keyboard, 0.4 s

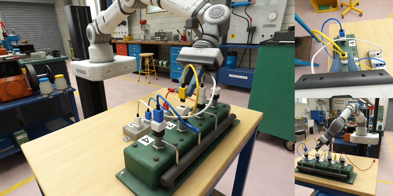R 93 158 432, -47 74 -47, -70 1 71, 20. Base. Camera 357, -2 38 93, 100 5 0

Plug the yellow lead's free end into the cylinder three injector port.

> d1 f11 s2 x20
